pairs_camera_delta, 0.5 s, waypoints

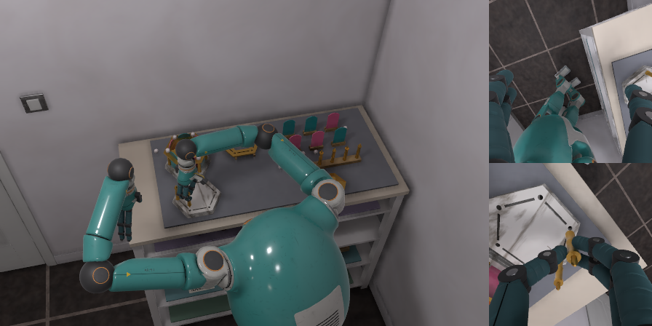R -206 115 1941, -4 69 73, -45 64 -63, 5, tips 0 -12 144, 12 10 146, -12 10 146. L -358 174 1681, -2 65 76, 16 -74 65, 126, tips 0 75 145, 12 -74 147, -12 -74 147. Base. Camera 1682, 1 -65 -76

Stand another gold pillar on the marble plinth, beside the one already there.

R: position x=+0 y=+18 z=+21 rotation rx=-0.5 ry=-0.1 rz=+0.1 grip=-5 thumb thumb_x=+0 thumb_y=+7 thumb_z=-3 index index_x=+0 index_y=-6 index_z=-2 middle middle_x=+0 middle_y=-4 middle_z=-1 | base forward=+0 left=+0 turn_left=+0.0
